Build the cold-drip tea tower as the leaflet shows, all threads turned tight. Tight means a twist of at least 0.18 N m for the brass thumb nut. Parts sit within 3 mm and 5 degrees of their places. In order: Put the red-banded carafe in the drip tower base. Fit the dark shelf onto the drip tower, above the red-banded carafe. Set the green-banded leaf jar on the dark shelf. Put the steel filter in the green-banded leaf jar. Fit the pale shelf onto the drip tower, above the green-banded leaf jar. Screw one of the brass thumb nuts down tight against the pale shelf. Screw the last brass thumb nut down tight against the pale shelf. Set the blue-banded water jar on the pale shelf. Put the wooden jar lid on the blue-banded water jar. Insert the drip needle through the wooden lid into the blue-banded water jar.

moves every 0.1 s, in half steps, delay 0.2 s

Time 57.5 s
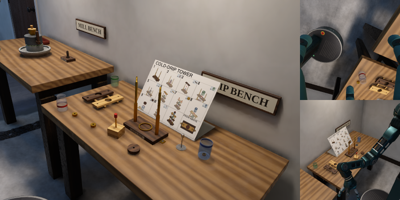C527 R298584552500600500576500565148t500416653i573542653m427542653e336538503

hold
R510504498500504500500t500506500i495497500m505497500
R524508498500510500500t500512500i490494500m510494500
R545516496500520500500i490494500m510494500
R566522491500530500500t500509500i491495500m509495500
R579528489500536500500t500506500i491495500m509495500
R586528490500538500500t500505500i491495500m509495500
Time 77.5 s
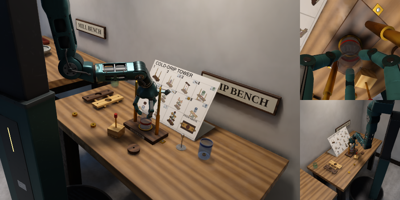C527 R502640506500600500440500420040t500472652i524514652m476514652e427577479

R500472500t500496500i504502500m496502500
R496456495t500489500i510506500m491505500
R491444486500496500500t500483500i516509500m487507500
R484428486500488500500t500481500i517510500m484509500
R476416492500482500500t500482500i516509500m483510500
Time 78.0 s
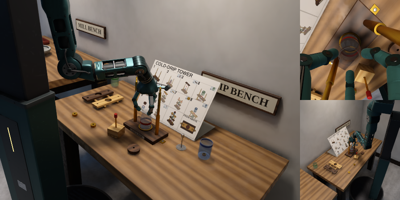C527 R502633505500600500440500420055t500464652i531518652m470518652e426577479

R469418519500476500500t500488500i512507500m487508500
R467430552498470501500i507504500
R466450577498466501500t500497500
R467468592499466503500
R465484597501468502500
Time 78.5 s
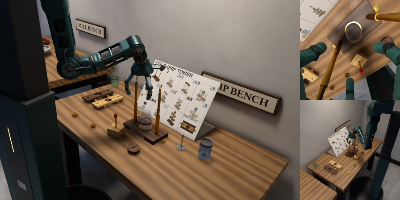C527 R494613510501600500459500409098t500443652i550529652m450529652e426577479

R461496599501468502500
R458506596501468502500
R454512593503468501500
R451518591503468501500
R448522590503468501500
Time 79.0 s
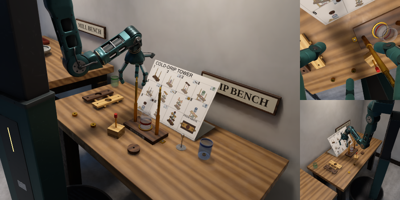C527 R484611536500600499489499401099t500442652i550529652m450529652e430576484

R444526585500466500500
R440530583500466500500
R437534577503466501500
R435536572503466501500
R430540565503466501500
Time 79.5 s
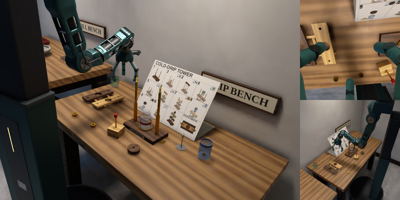C527 R469618560501600499520499402099t500442652i550529652m450529652e431575492

R428542562501466502500
R425546556501466502500
R425548552503468501500
R424554544503468501500
R421556539501468502500
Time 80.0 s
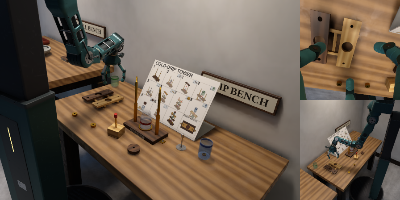C527 R449629576500600499550499413099t500442652i550529652m450529652e431573501

R429558528500472500500
R440558518501476502500
R462550509503484501500
R485538505
R496522502
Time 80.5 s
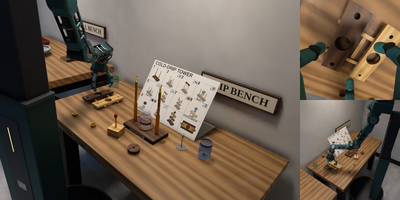C527 R431645585500600499570499429099t500442652i550529652m450529652e428570510

hold
R500500500500500500500
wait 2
R501510497
R500522496
R501532497
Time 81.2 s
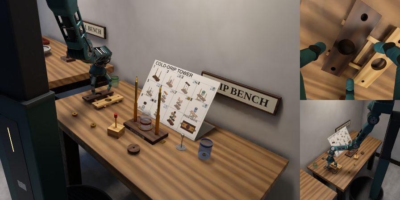C527 R430649585500600500571500430099t500442652i550529652m450529652e427570512

R499538498
R500536500
R500528500
R500514500500498500500
hold
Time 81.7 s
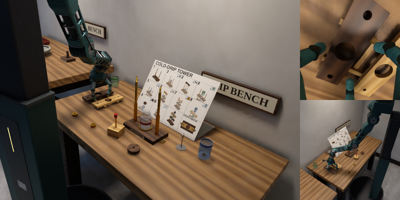C527 R430657584500600500571500430099t500442652i550529652m450529652e428568516

R500500500
hold
Rt500503500i498499500m502499500
Rt500508500i493496500m507496500
Rt500513500i489494500m511494500
Rt500512500i489494500m511494500
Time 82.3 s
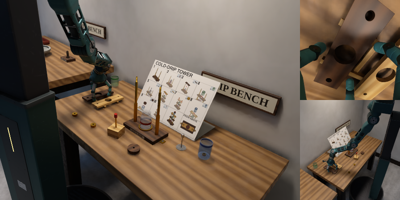C527 R430659584500600500572500431098t500443652i550529652m450529652e429567517

Rt500511500i490494500m510494500
Rt500502500i497498500m503498500
Rt500509498i490494498m510494498
Rt500516496i483490495m517490495
Rt500517497i480489495m520489495
Rt500522496i481489495m519489495
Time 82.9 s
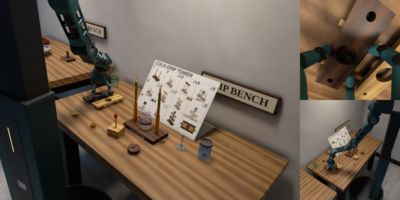C527 R430659584500600500572500431076t500452653i540523653m460523652e429567517

R500498500t500522496i486491496m515491496
R502484499500502500500i488492497m512492497
R504466498i485491495m515491495
R515444486500512500500
R530426470500524500500
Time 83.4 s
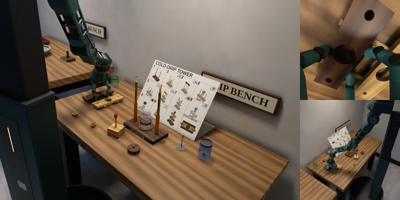C527 R430658584500600500572500430067t500450653i532519651m468519651e429567516

R541422456500532500500
R547424450498536501500
R550428447498538501500
R552430446500538500500
R553432445499538498500
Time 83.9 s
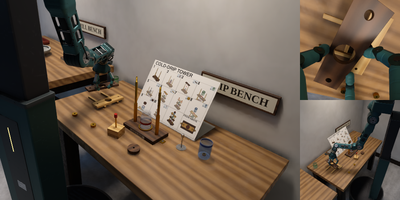C527 R438639576500600500555500416065t500450653i531518651m468518651e427574499

R556430442497536499500
R555430440498536501500
R557432439498536501500
R556434437497536499500
R556434437499536498500
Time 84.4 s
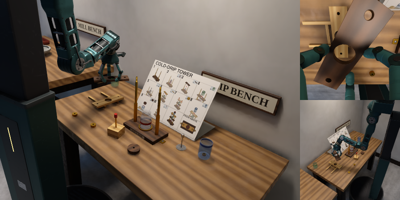C527 R452620561500600500523500403065t500450653i531518651m469518651e425576487

R556436437500534500500
R557436434498534501500
R559438434497534499500
R561440433497534499500i487491496m513491496
R562444430497534499500
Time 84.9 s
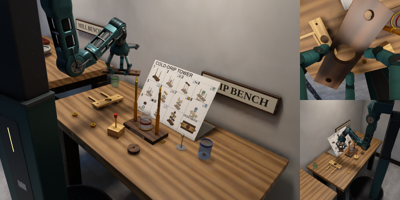C527 R467603544499600501490501400065t500450653i531518651m469518651e426577484

R561446428497534499500
R562454426498534501500
R563460423500536500500
R563474423499536498500i487491496m513491496
R559490425497536499500i487491496m513491496
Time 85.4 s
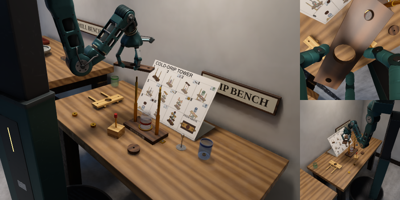C527 R483588524499600500460500409065t500450653i531518651m469518651e434576485

R550514433498534501500i487491496m513491496
R540532445497528499500i487491496m513491496
R524540466497518499500i487491496m513491496
R509536487499508498500i487491496m513491496
R503522496i487491495m513491495
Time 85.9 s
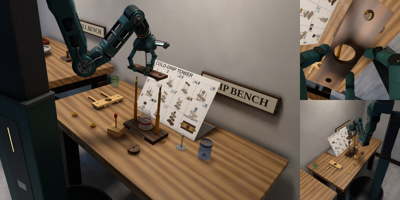C527 R497588506499600500433499426065t500450653i531518651m469518651e438575482

Ri487491495m513491495
Ri487491495m512490495
Ri488491496m512491496
R498500501i488491496m512491496
R498504501i488491496m512491496
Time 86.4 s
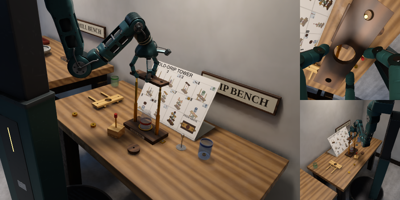C527 R499593504500600500430500428065t500449653i531518651m469518651e435576481

R497508499i488490496m512490496
R497510499i488490496m512490496
R498510501i488490496m512490496
R500510500i488490496m512490496
R500510500501500497500i488490496m512490496
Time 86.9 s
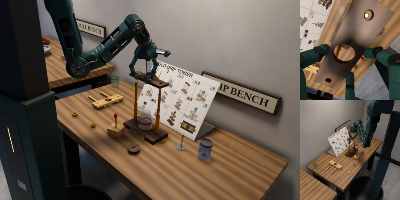C527 R498595504500600500430500428065t500449653i531518651m469518651e434576481

R500510500i488490496m512490496
R497510499i488490496m511490496
R500510500i488490496m511490496
R500512500502500499500i489490496m511490496
R500512500i489490496m511489496
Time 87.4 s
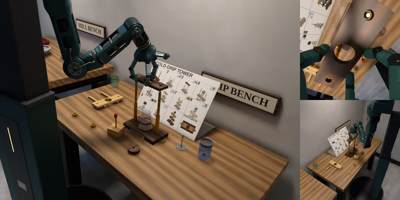C527 R498598504501600500430501428065t500449653i531518651m469518651e431576480

R500510500i489489496m511489496
R500510500i489489496m511489496
R500510500i489489496m511489496
R500510500i489489496m511489496
R500510500i489489496m511489496
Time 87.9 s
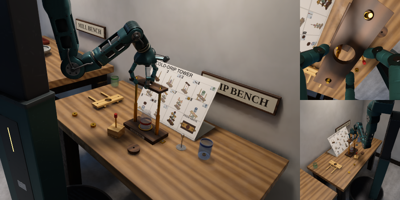C527 R498601504501600501431501428065t500449653i531518651m469518651e429577480

R500510500i489489496m511489496
R500510500i489489496m511489496
R500508500i489489496m511489496
hold
hold
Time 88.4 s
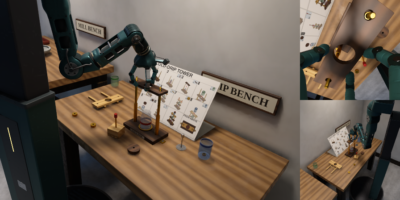C527 R498604504501600501430501428065t500449653i531518651m469518651e428577479

hold
R497516499
R497536499
R500554500
R500566500
R500572500
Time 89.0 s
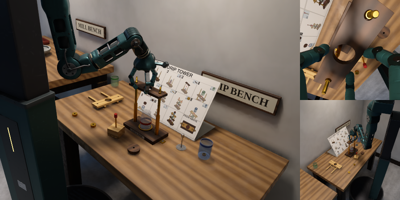C527 R498608504501600501431501428065t500449653i531518651m469518651e426577479

R500568500
R500560500
R500550500
R500536500
R500524500
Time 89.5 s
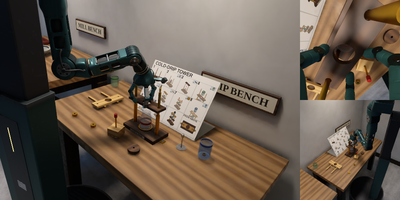C527 R498626504501600501430501428065t500449653i531518651m469518651e421577478

hold
hold
hold
Rt500518497i490494497m510494497
Rt500506499i496498499m504498499
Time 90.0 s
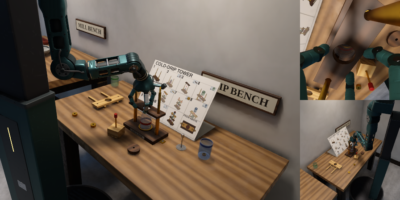C527 R498631504501600501431502428065t500449653i531518651m469518651e420577478

R500498500t500499500i501500500m499500500
R500494500t500499500i501501500m499501500
R500480500t500499500i502501500m498501500
R498462501t500499500i502501500m498501500
R496434502500498500500t500496500i507504500m493504500
R490410507500494500500t500493500i514508501m485508501
R482402518498488501500t500495500i513508501
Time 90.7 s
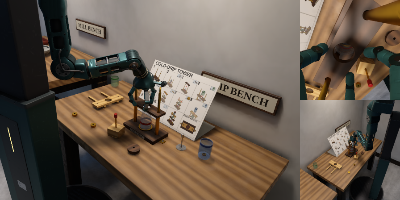C527 R498627504501600501431502428070t500446652i533519651m467519651e420577478

R475404530498482501500t500499500
R470414548498478501500t500503500
R469424564501478502500t500504500i502501500
R467434578501478502500
R467444587499478503500t500502500
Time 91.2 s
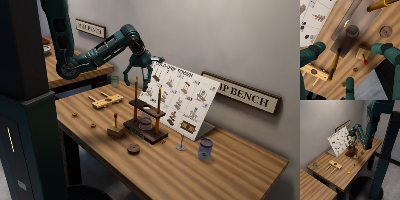C527 R493603510502600500440501420094t500441653i547527652m453527652e425577479

R468456594499478503500
R469464595501480502500
R468468598501480502500
R468472598501480502500
R469478600500482500500
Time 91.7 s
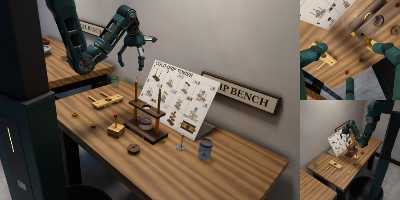C527 R484588534501600500457500410093t500445653i547527652m453527652e435575489

R469482600500482500500
R468484603503482501500
R468486603503484501500
R468488603503484501500
R469492602500484500500
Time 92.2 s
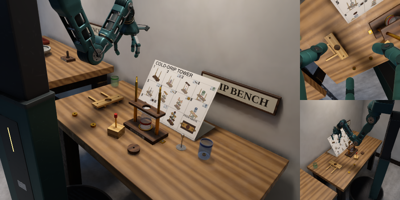C527 R475583561501600499474500403093t500445653i547527652m453527652e441570506

R467494601500484500500
R465494602503484501500
R465494602503484501500
R465496602502484499500
R465498602502486499500
